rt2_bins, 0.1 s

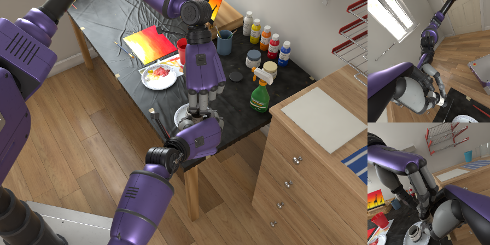R 673 459 200, -28 77 -58, 93 37 3, 38, tips 27 49 217, 41 113 219, 11 113 218, -17 75 98, -39 73 89. L 670 470 269, 1 0 -100, -32 95 0, 19, tips 28 -59 217, 41 -104 219, 11 -103 218, -18 -75 98, -39 -73 89. Camera 865 -407 1339, -17 58 -80, 97 22 -5

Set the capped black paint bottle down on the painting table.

0 128 128 128 128 128 128 219 127 128 128 128 128 128 128 128 128 128 128 128 128 128 128 128 128 128 128 129 107 249 128 128 128 128 128 128 128 128 128 128 128 128 128 128 128
